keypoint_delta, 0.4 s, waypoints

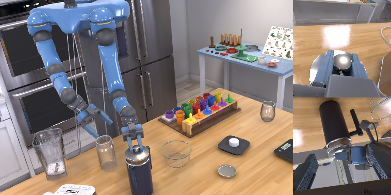R -287 758 1248, 66 67 -35, 55 -12 83, 94. L -133 806 1130, 17 29 -94, -98 0 -18, 32. Base. Camera 1049, -5 44 89, 99 11 0

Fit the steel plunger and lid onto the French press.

R501502498 L502528496519513509477513501 B500500500
